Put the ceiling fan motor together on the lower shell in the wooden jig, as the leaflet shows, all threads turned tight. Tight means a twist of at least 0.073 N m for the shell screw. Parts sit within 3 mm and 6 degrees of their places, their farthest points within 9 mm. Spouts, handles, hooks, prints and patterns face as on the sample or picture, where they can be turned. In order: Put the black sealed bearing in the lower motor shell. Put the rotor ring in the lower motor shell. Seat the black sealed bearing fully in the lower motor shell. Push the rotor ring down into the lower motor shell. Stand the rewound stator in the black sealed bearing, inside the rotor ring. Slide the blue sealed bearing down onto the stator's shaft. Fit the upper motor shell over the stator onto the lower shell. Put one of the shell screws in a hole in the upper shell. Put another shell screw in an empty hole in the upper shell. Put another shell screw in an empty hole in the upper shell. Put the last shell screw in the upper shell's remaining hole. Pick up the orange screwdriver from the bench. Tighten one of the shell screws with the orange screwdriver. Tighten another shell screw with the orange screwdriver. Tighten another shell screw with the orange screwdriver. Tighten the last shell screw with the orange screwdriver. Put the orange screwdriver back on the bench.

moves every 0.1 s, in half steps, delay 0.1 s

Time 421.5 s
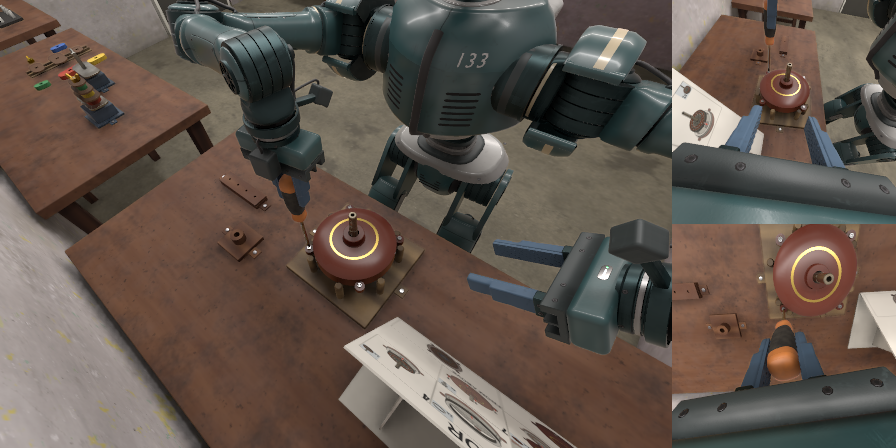C556 R476599332500600498595500469029e436561393 L540591295436555554568507573054e642576297

hold
hold
hold
hold
R497500500500496500500
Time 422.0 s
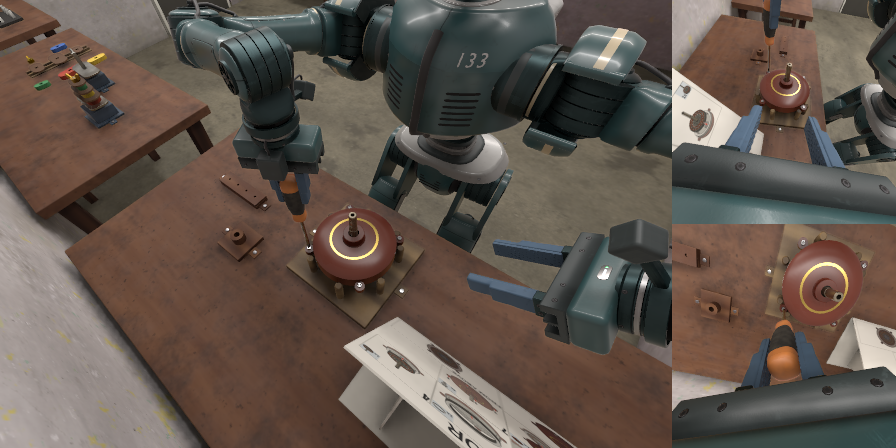C556 R476599331500600498598500481029e436562393 L540591295436555555568507573054e642576297

R497508500500480500500
R498514501500474500500
R500510500500522500500
R500506500500582500500e503486503
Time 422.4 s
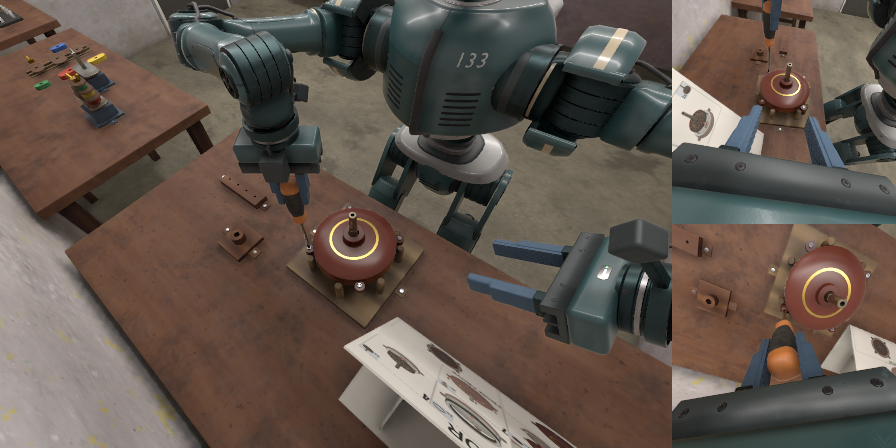C556 R476600332500600498599500485029e436563393 L540591295436555554568507573054e642576297

R498506501500618500500
R498506501500626500500
R497506500501626502500
R497506500501626502500e506480501
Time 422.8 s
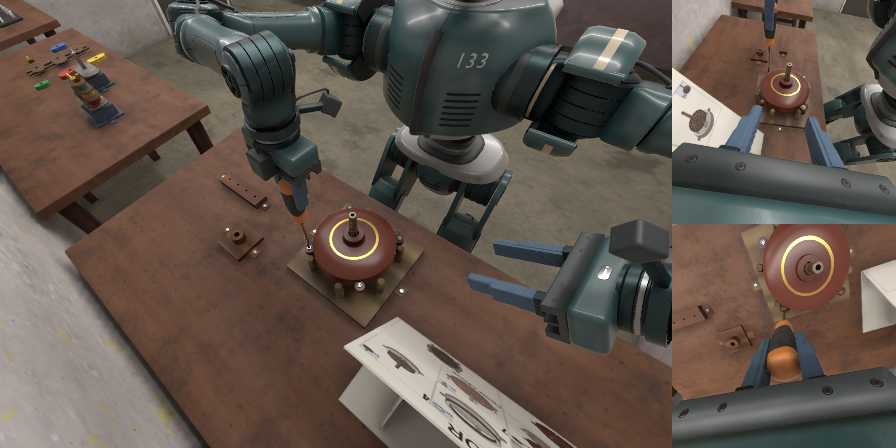C556 R476600332499600499554499416029e436559394 L540591295436555554568507573054e642576297

R497506503501626502500
R497506503501626502500
R497506503501624502500e507478502
R498506504503624500500
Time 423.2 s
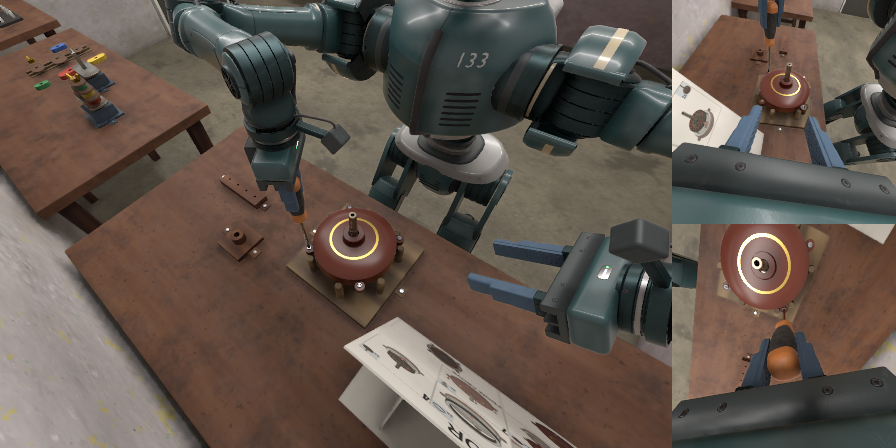C556 R476600332499600499459499409029e437555395 L540591295436555555568507573054e642576297

R498506504504626502500
R498506504504628502500
R500506503504624502500e510474502
R500506503503626500500
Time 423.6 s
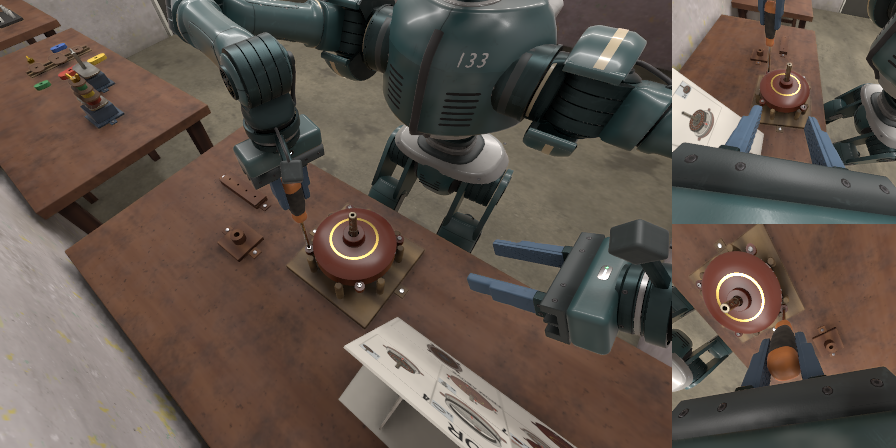C556 R476601332500600500407500463029e438551396 L540591295436555555568507573054e642576297

R500506503503628500500
R500506503504626499500
R500504503504626499500e514472504
R500504503503626500500
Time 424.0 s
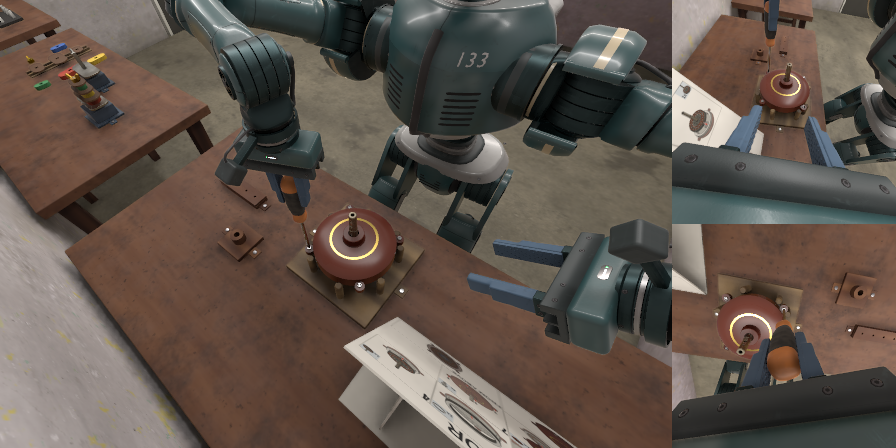C556 R476601332501600500413501549029e440546397 L540591295436555555568507573054e642576297

R501504502503626500500
R501504502503626500500
R500504500502624499500e517470505
R500504500502616499500
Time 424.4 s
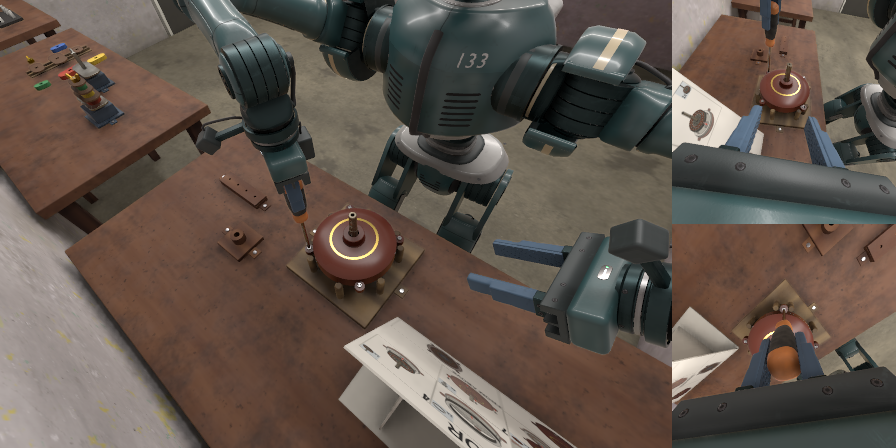C556 R477601332501600500484501599029e443540399 L540591295436555555568507573054e642576297

R500504500502574499500
R500504500502532499500
hold
hold
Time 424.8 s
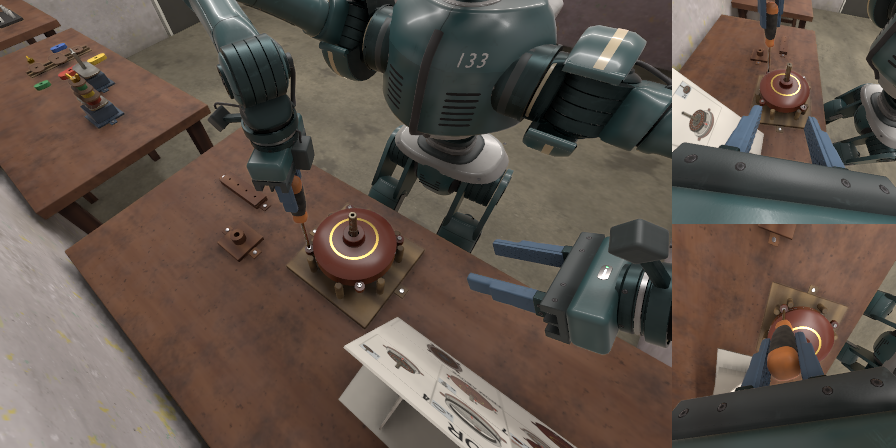C556 R476601332501600500517500599029e444538399 L540591295436555555568507573054e642576297

R500496500502476499500
R500488500502448499500
R501488502502416499500
R501494502500390500500
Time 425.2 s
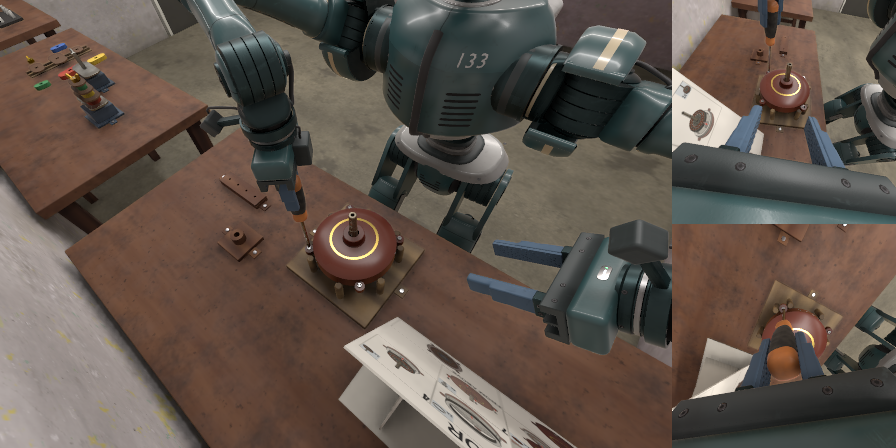C556 R477599332502600501484500599029e443540398 L540591295436555555568507573054e642576297

R500500503500378500500e488524492
R498500501500374500500
R498498501500374500500
R498500501500374500500
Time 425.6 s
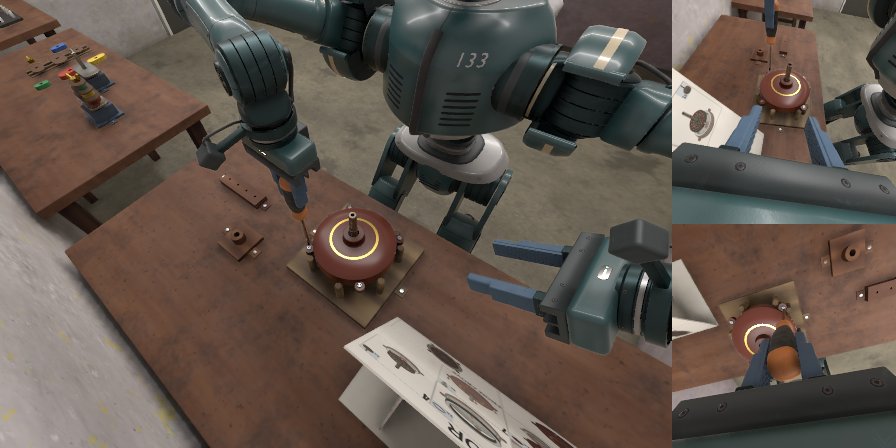C556 R476599332501600502414500550029e441545397 L540591295436555554568507573054e642576297

R500500500500374500500
R500500500500374500500e495520491
R500500500500374500500
R500500500500376500500
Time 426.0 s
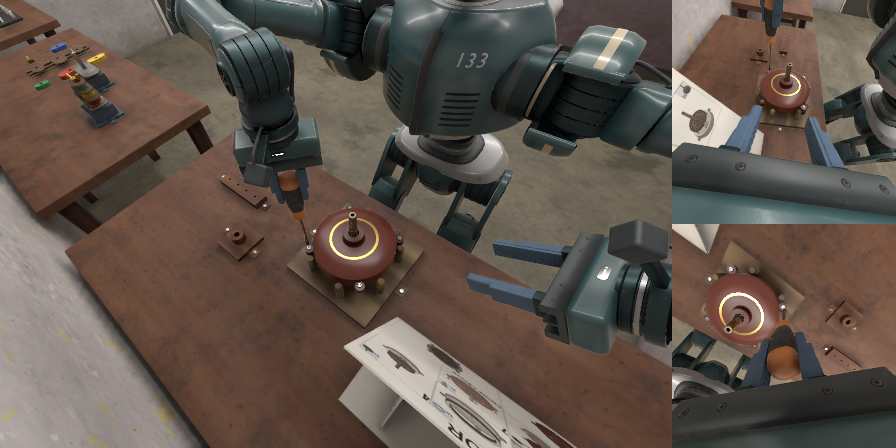C556 R476599332499600502407500464029e439550395 L540591295436555555568507573054e642576297

R500500500500374500500
R500500500500374500500e495518497
R499500498500376500500
R499500498500376500500
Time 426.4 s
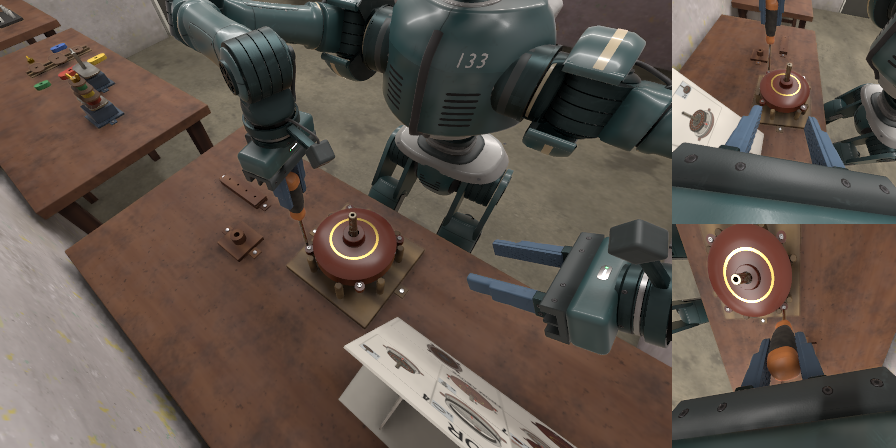C556 R476599332498600500481499402029e437555394 L540591295436555555568507573054e642576297

R499500498500374500500
R500500500500374500500
R500500500501374502500e496514498
R502500499501374502500
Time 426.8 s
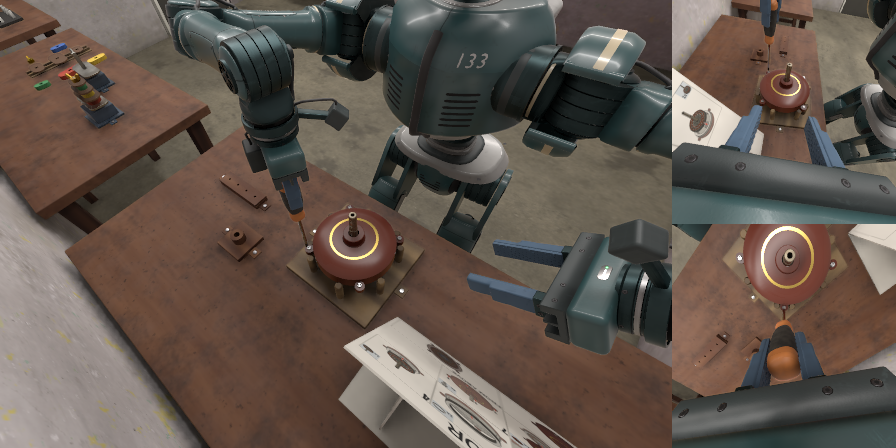C556 R476599332499600498556499417029e436559394 L540591295436555554568507573054e642576297

R502500499500374500500
R502500499502384499500
R502500499500424500500
R502500499500468500500
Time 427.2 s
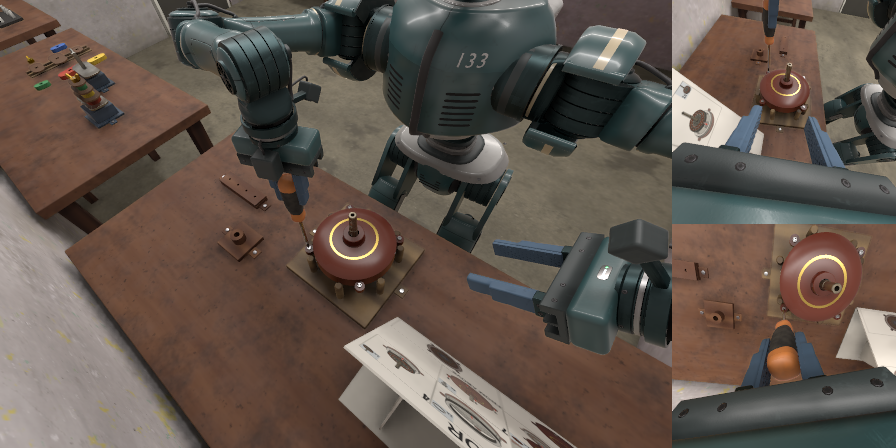C556 R476599331500600498598500481029e436563392 L540591295436555555568507573054e642576297

hold
hold
R501508502500482500500
R501516502501472502500
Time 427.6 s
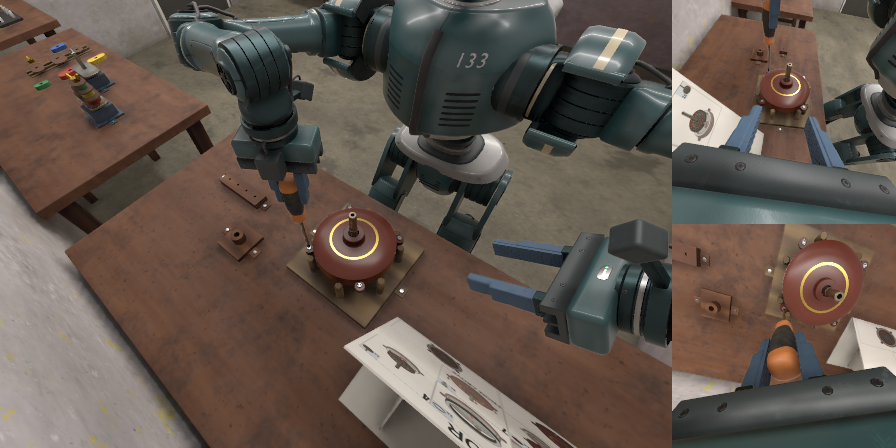C556 R476600331500600498599499486029e436563392 L540591295436555555568507573054e642576297

R498512501501514502500
R498506501500572500500e499488506
R498506501500604500500
R497506503500610500500
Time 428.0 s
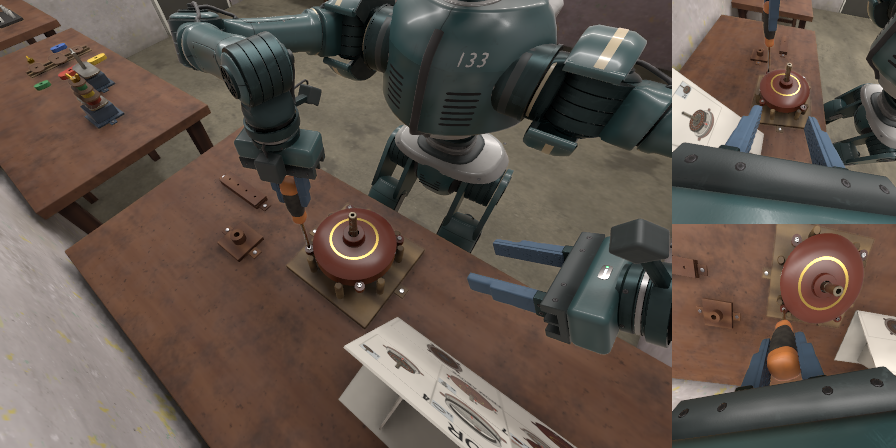C556 R476601332500600498589499454029e436562393 L540591295436555554568507573054e642576297

R497506503500612500500
R496506501501614502500
R496506501503614500500e505480503
R497506503503616500500
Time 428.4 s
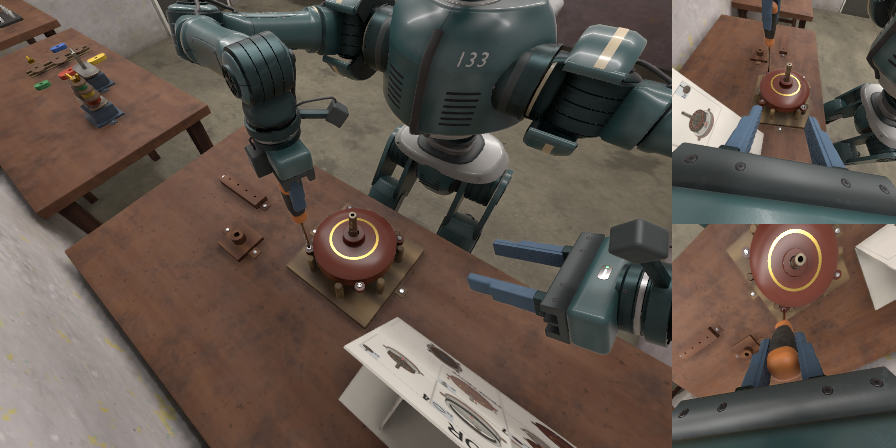C556 R476601332499600499531499405029e436559394 L540591295436555554568507573054e642576297

R497506503501614502500
R498506504504614502500
R497506503504616502500
R497506503504610502500e507478502
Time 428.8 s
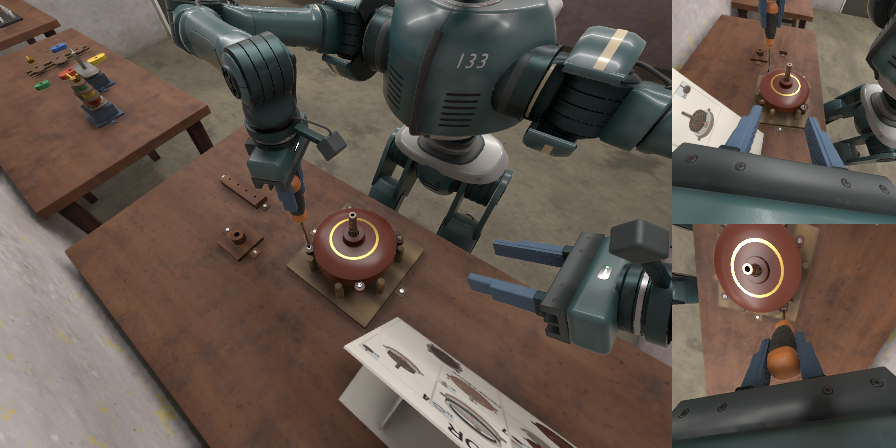C556 R476601332499600499457499410029e437556394 L540591295436555554568507573054e642577297

R497506505503574500500
R497506505504536502500
hold
R497506503
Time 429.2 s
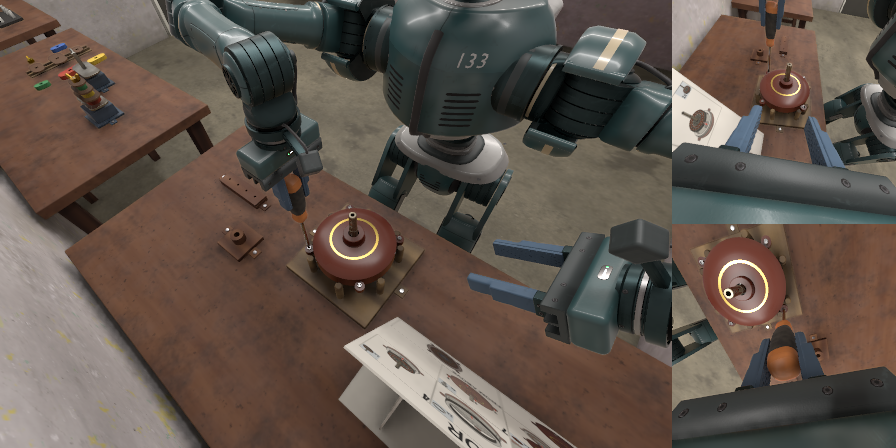C556 R476601332499600499433499426029e437554395 L540591295436555555568507573054e642576297

R497504503 L498498501
R495488504504502502500 L489494506
R498470504503492500500 L477488513
R509446498498474501500 L461478524e476482483
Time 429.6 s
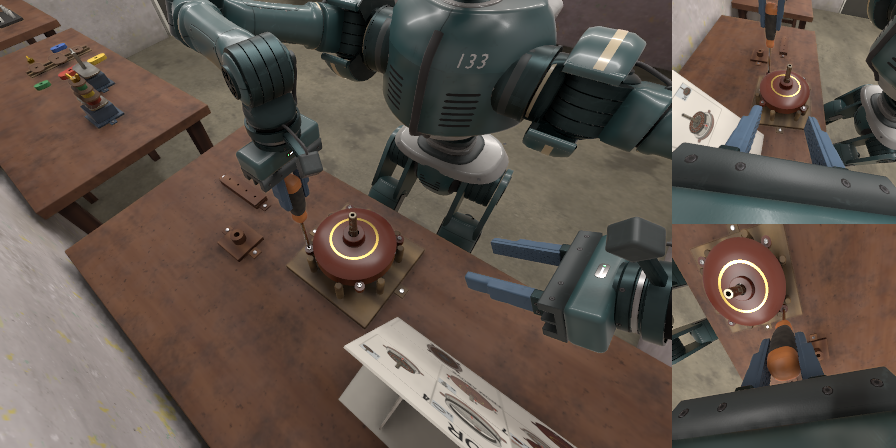C556 R476598332499600500434500425029e438553395 L538590296436555555568507573054e641576296

R526442487491456502500 L450470530e470474478
R539454478483444501500 L446468531
R551472474477438500500 L446470531
R557484472474436500500 L455474527
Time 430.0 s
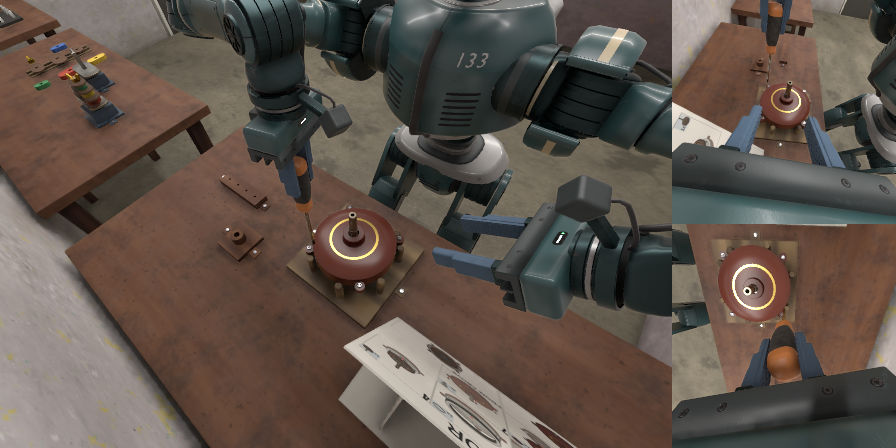C556 R483589328500599489466490406029e440550393 L527584303437555554568507573054e634571292

R560486472473436499500 L470482520
R558486473476438499500 L486492509
R561488474476436499500
R563492472474436500500
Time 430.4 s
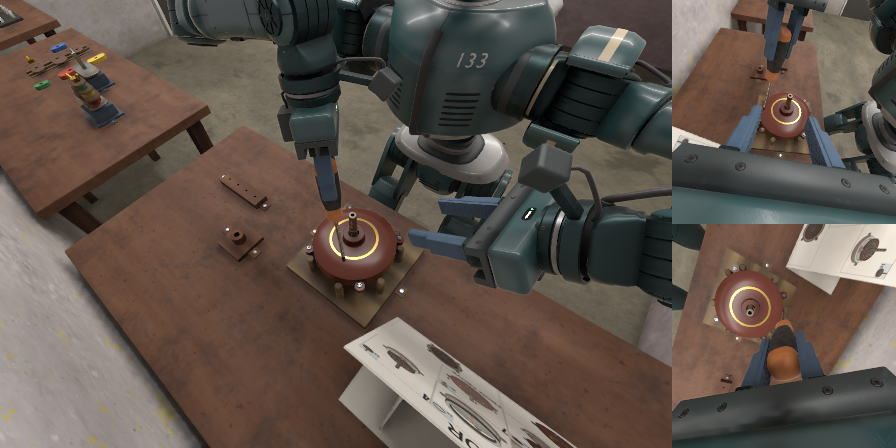C556 R496586323509596473511472405029e441553389 L523582305437555554568507573054e630569290

R561494474473438499500 L500500500
R559496475476440499500e506520479
R556498477477444500500e508520478
R545498482482456500500e506514485
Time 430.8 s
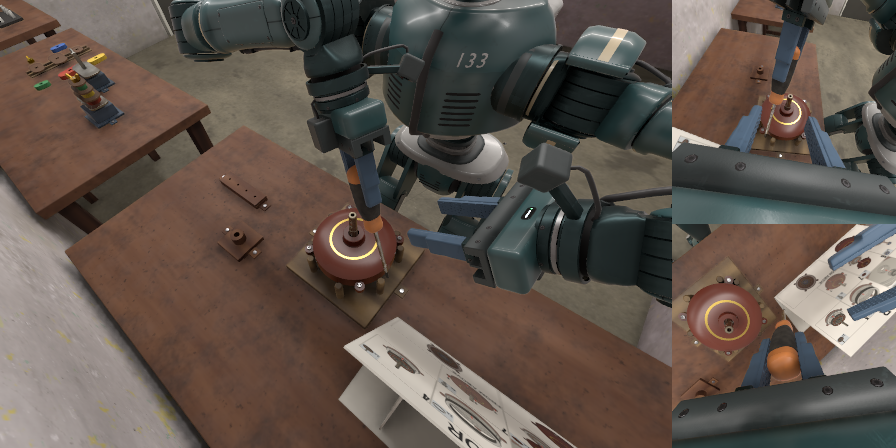C556 R508585317523590463549457424029e442557385 L523582305436555554568507573054e630569290

R532498489487468500500e502512490
R516498495494484499500e502508493
R504500499497494500500
hold
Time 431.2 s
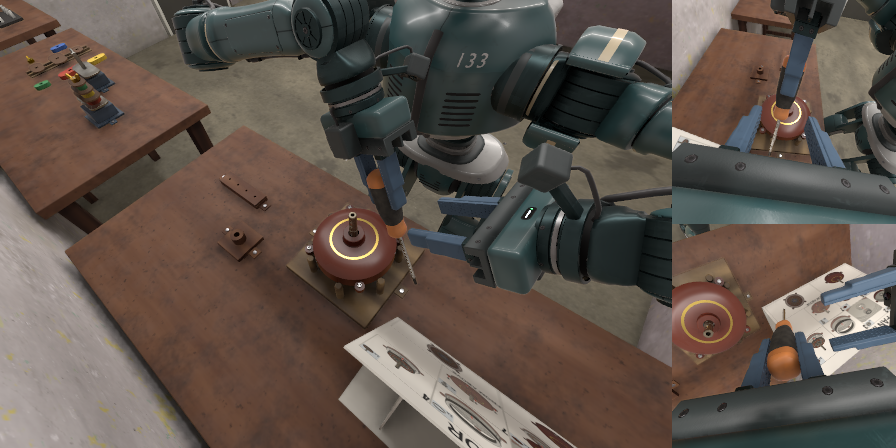C556 R513585316529588462560452435029e443559383 L523582305436555554568507573054e630569290

hold
L489510509
L477520519
L469528528
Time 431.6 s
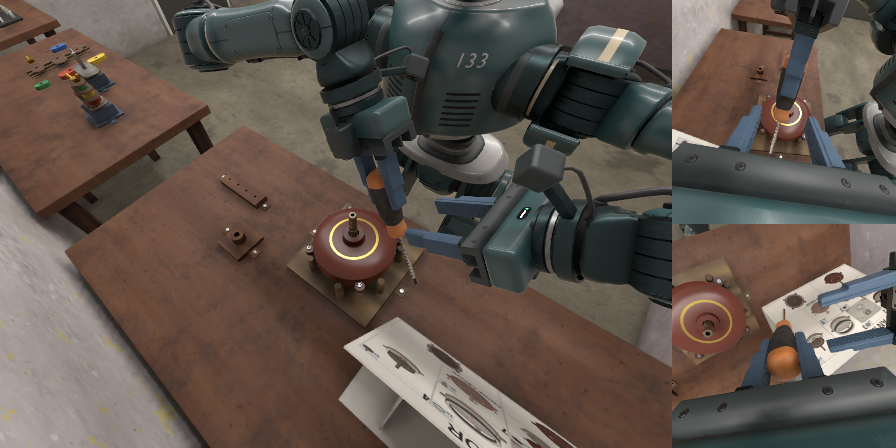C556 R512585316529588462560452436029e443559383 L521584307436555554568507573054e629569289

L467528529
L469526528
L472524523
L483514514
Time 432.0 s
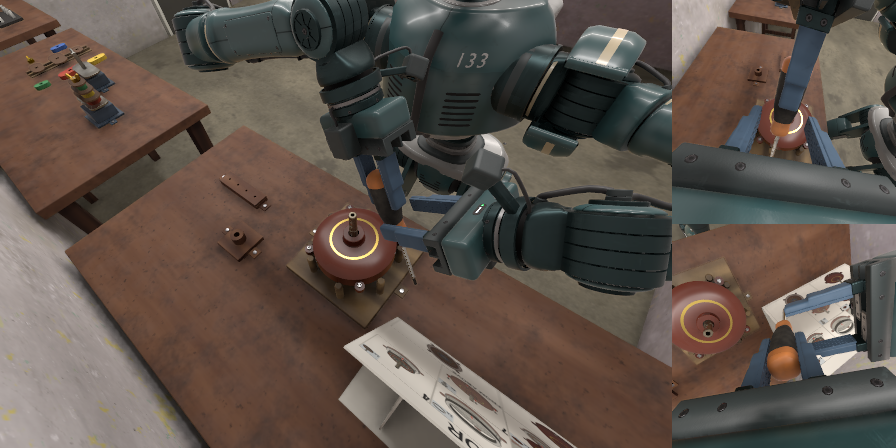C556 R512585316529588462560452435029e443559383 L513590313437555554568507573054e624569286

L494506505
hold
hold
L500500500500500500460
L500500500500500500460
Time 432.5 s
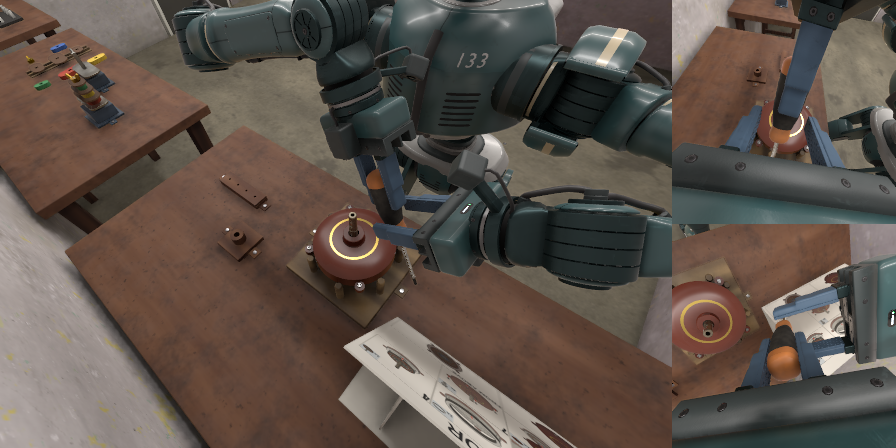C556 R512585316529588462560452435029e443559383 L513590313436555554568507573053e623569286

L500500500500500500460
L500500500500500500460
hold
hold
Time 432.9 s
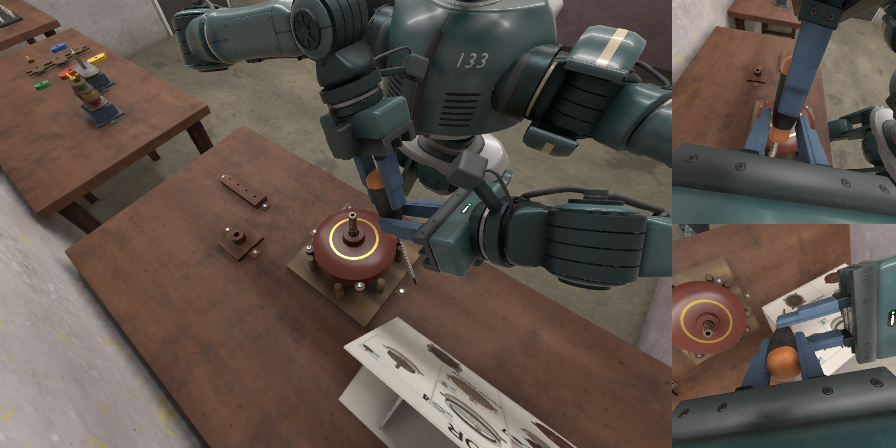C556 R512585316529588462560452436029e443559383 L513590313436555554568507573030e623569286

hold
hold
R500500500500500500540
R500500500500500500540
R500500500500500500537
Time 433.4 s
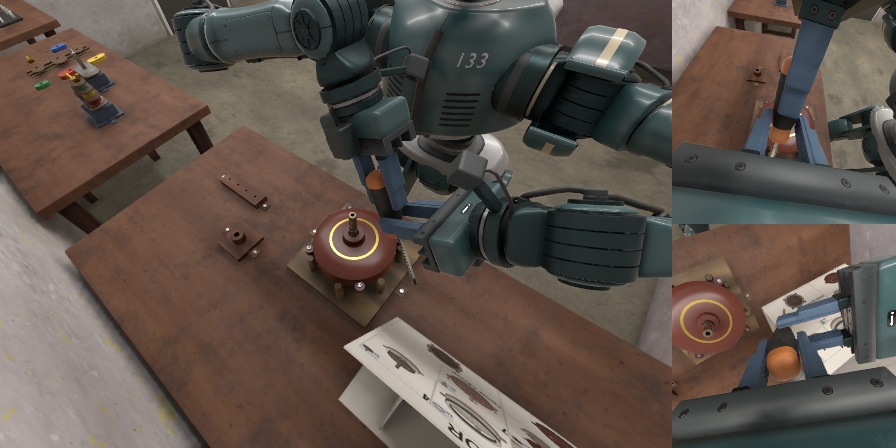C556 R512585316529588462560452436042e443559383 L513590313436555554568507573029e623569286

hold
hold
L500498500
hold
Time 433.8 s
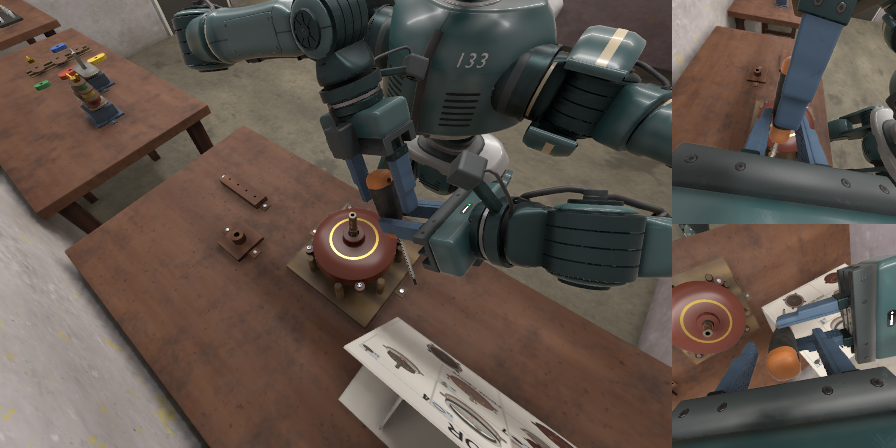C556 R512585316529588462560452436070e443559383 L513590313436555554568507573029e623569286

hold
R498490504
R492472512
R482448522
R476428530
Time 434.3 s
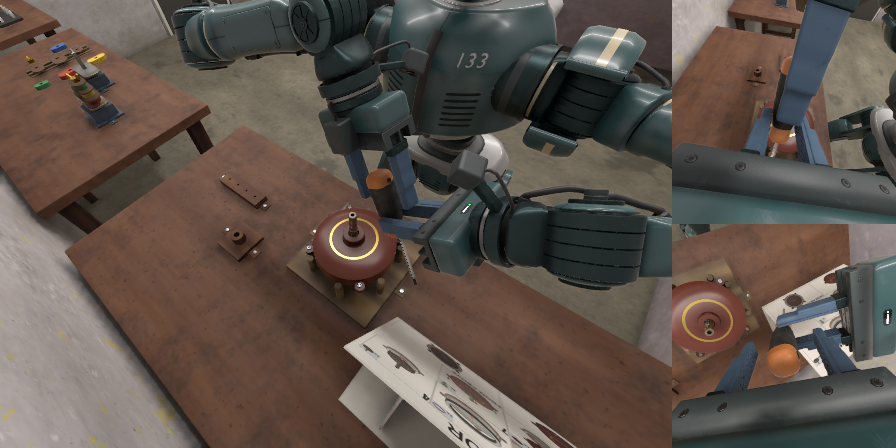C556 R511581317529588462560452436070e442557385 L513590313436555554568507573029e623569286

R475424533 L506504498503494497500
R481438528 L514512491505484493500
R488460517 L526524484509470485500
R495482507 L538536477512454477500
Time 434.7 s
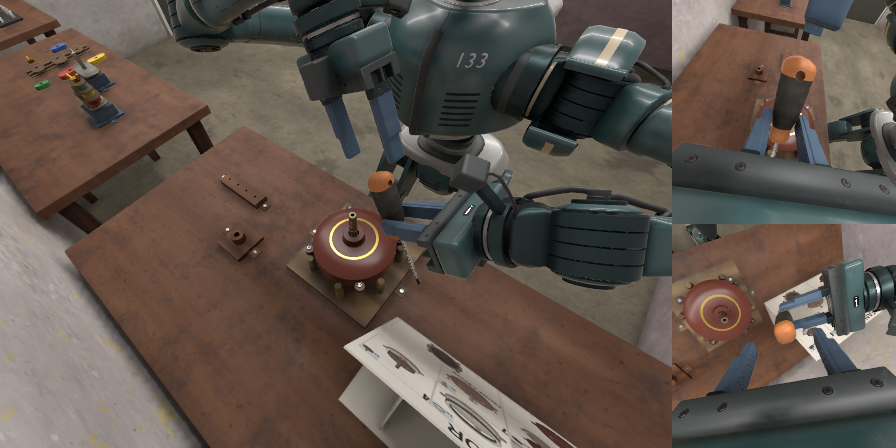C556 R507568323529588461560452436070e441552390 L515591312434556551563504578029e628570288

R498496501 L548544471516444472500
L553548470516440469500
R500500500 L554550469518438468500
L557550469518436468500
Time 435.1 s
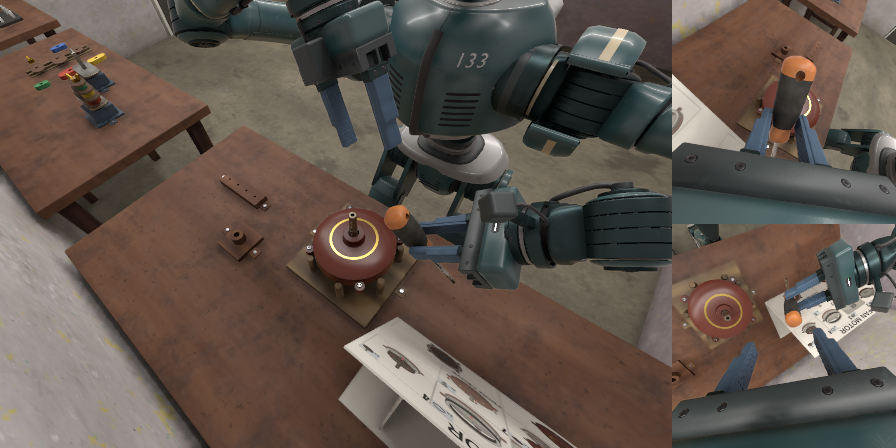C556 R506566324529588462560452436070e441552390 L525601306430565529526485596029e640574296

L557550469518438468500
L557552469518436468500
L558552470518438468500
L561552471519436466500
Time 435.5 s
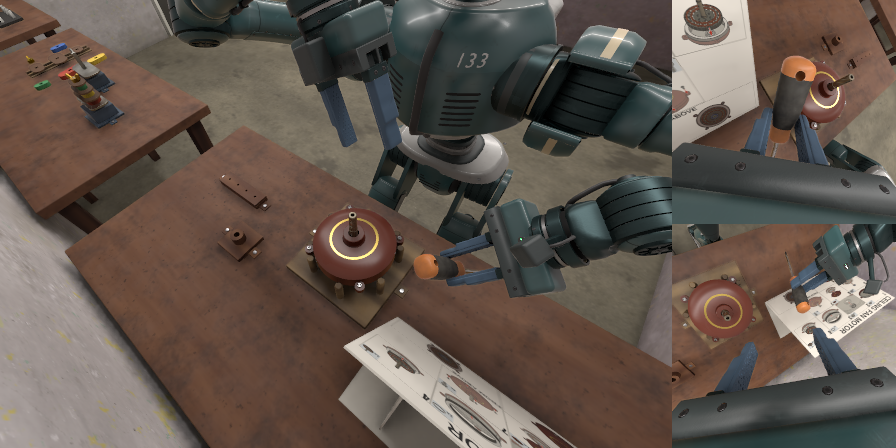C556 R506566324529588462560452436070e441552390 L537611299438578506476473593029e647578302

L561550471518436468500
L563550472518436468500
L563550472518436468500
L562550475518438468500
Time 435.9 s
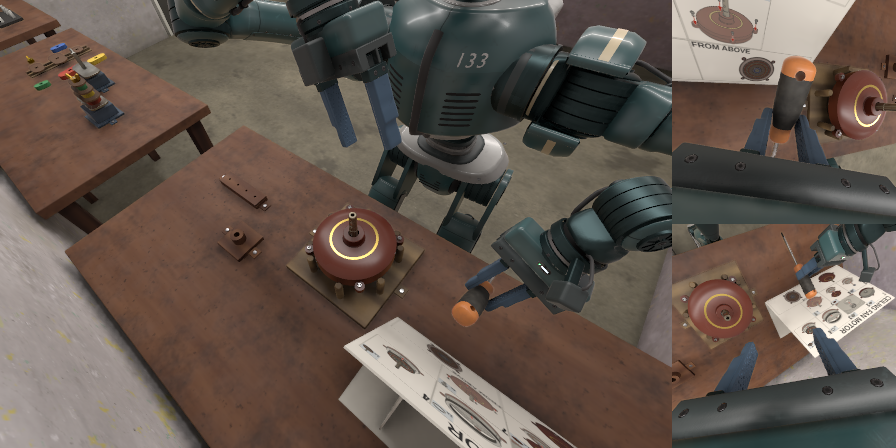C556 R506566324529588462560452436070e441552390 L550622293457590492432474569029e649579304

L565550475518436468500
L564548477518436468500
L564548477518436468500
L563546480518438468500
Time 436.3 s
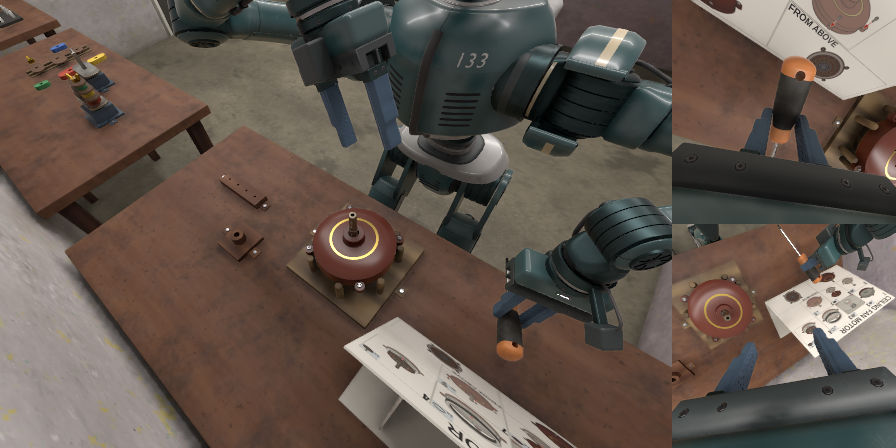C556 R506566324529588462560452436070e441552390 L563632288483598490405486527029e647579302

L566548480518436468500
L562546481516438469500
L550550485513450474500
Re502500499 L529554492509472485500e488494489
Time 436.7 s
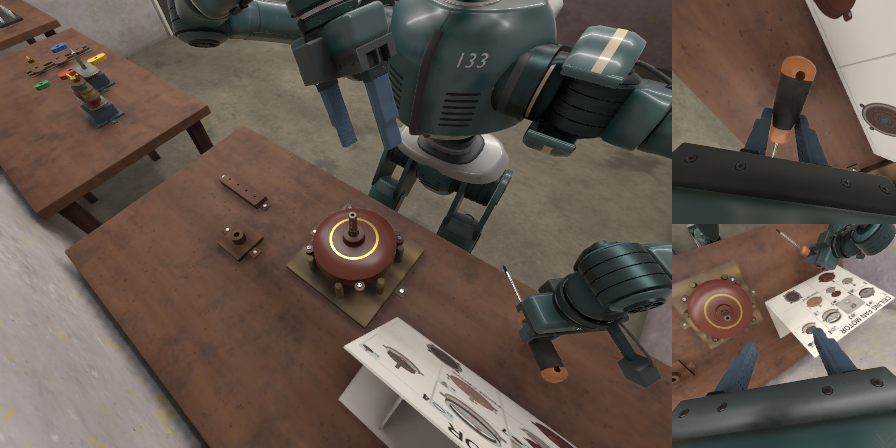C556 R506566324529588462560452436070e441552390 L576642284507600500402507482029e645580300

L512552498503488495500
L502538499
L501530502
L500522500
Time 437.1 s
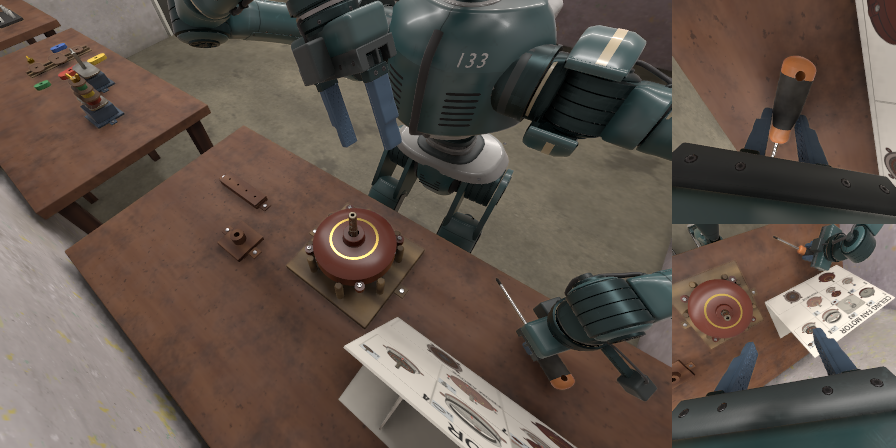C556 R506566324529588462560452436070e441552390 L579652283512599503404512474029e644579299

L500516500500500500500
hold
hold
hold
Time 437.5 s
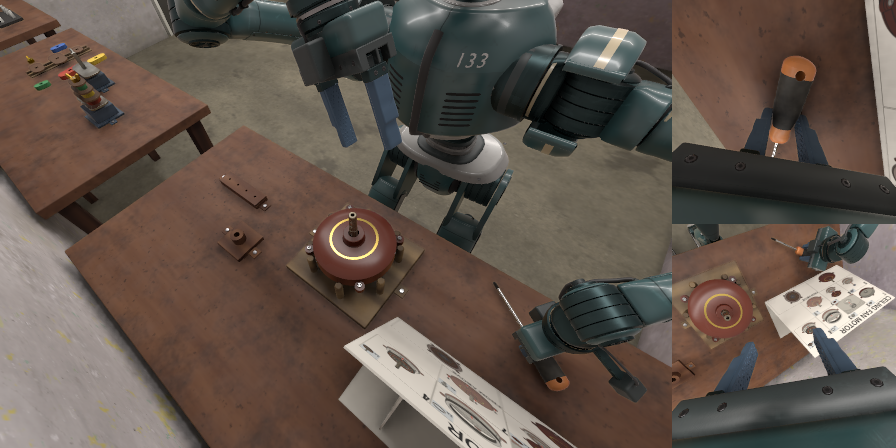C556 R506566324529588462560452436070e441552390 L579655283512599503404512474029e643579298

L500500500500500500520
hold
hold
hold
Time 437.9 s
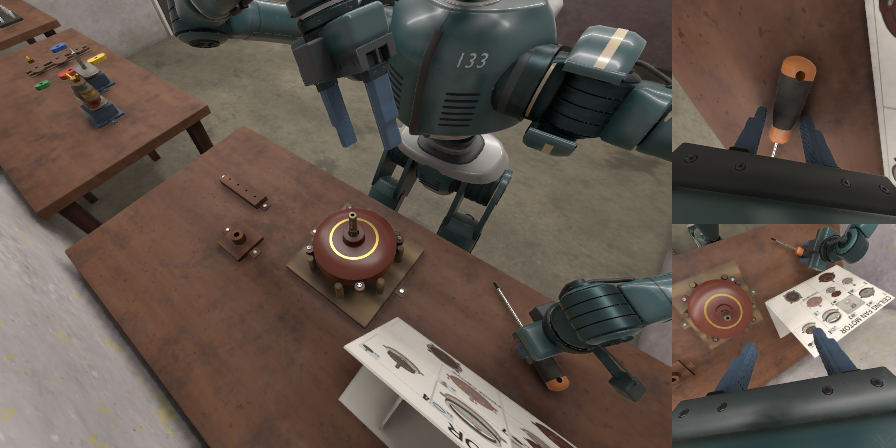C556 R506566324529588462560452436070e441552390 L579655283512599503404512474049e643579298

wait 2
L500492500
L500478500
L500460500
L498442501
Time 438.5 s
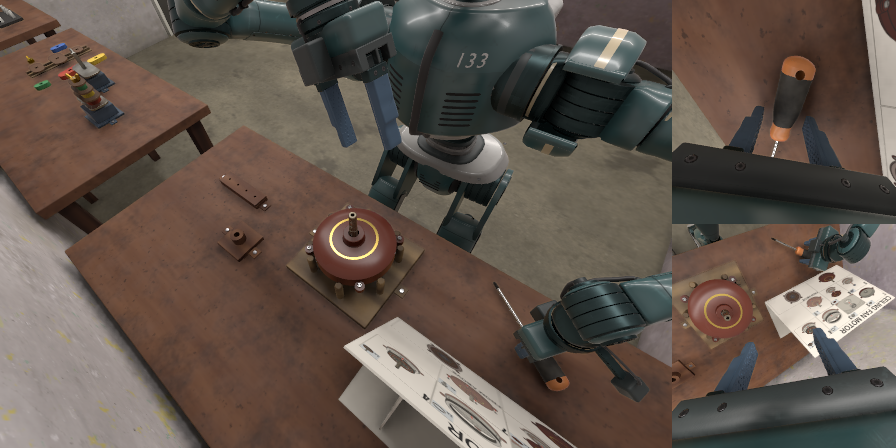C556 R506566324529588462560452436070e441552390 L579652283512599503404512474049e644579299

L499432498
L499428498
L500436500
L500452500
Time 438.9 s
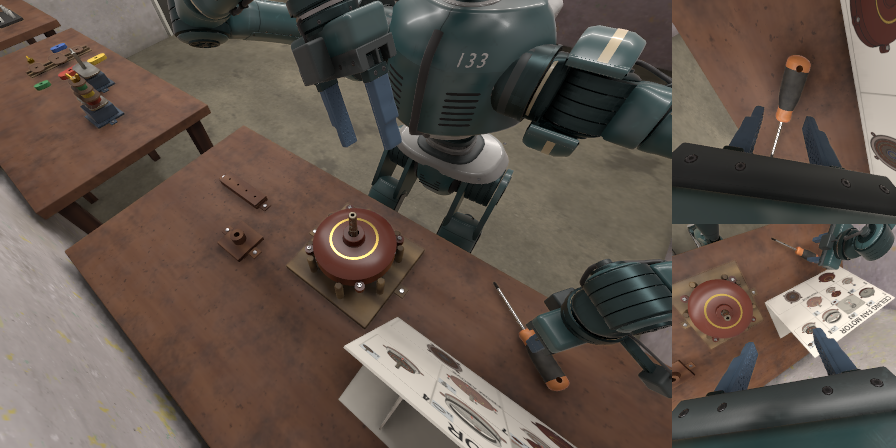C556 R506566324529588462560452436070e441552390 L579637283512599503404512474049e646578301

L500470500
L500486500
hold
hold
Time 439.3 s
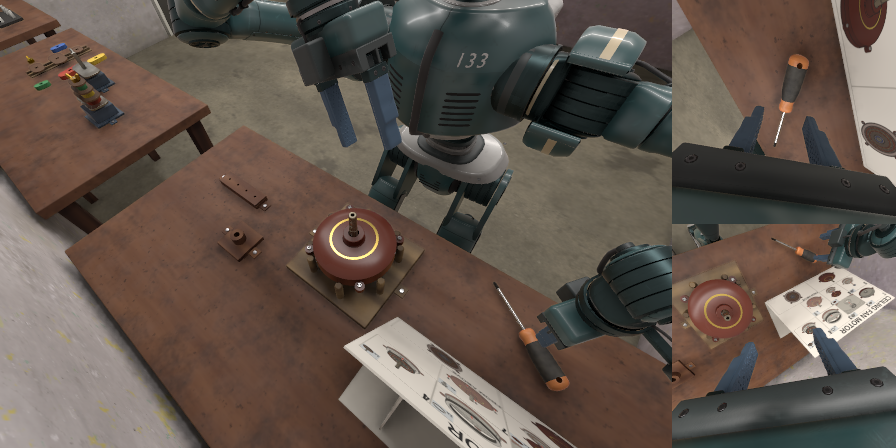C556 R506566324529588462560452436070e441552390 L579632283512599503404512473049e646578301

hold
hold
hold
hold
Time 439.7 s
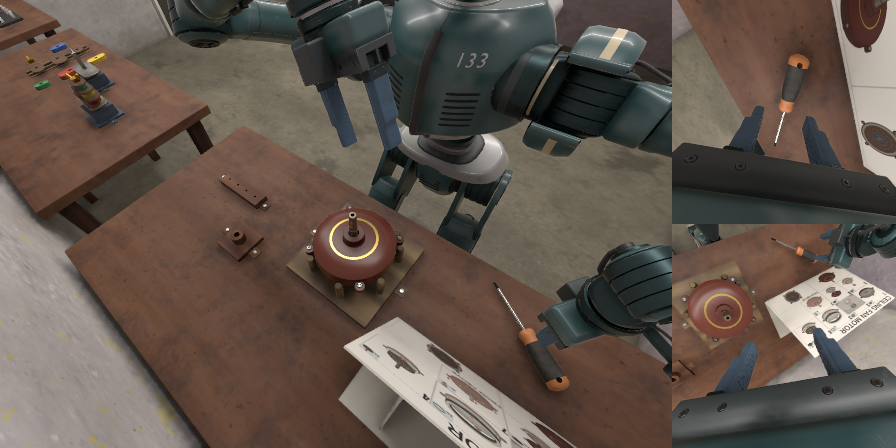C556 R506566324529588462560452436070e441552390 L579632283512599503404512473049e646578301

hold
hold
hold
hold
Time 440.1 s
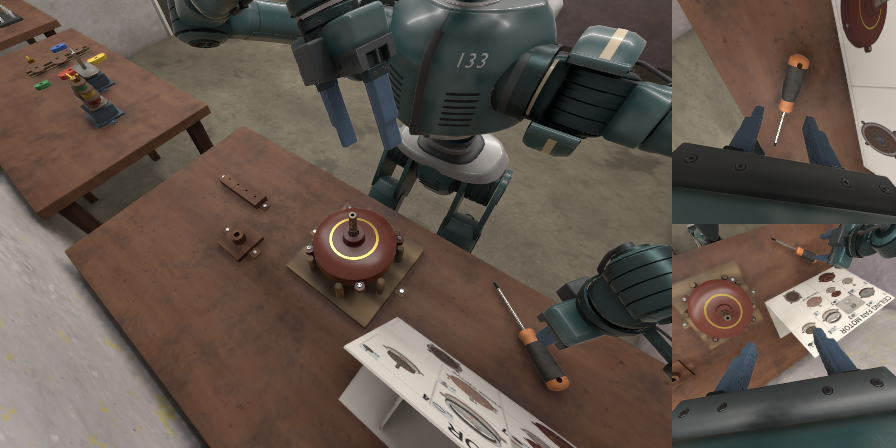C556 R506566324529588462560452436070e441552390 L579632283512599503404512473049e646578301

done
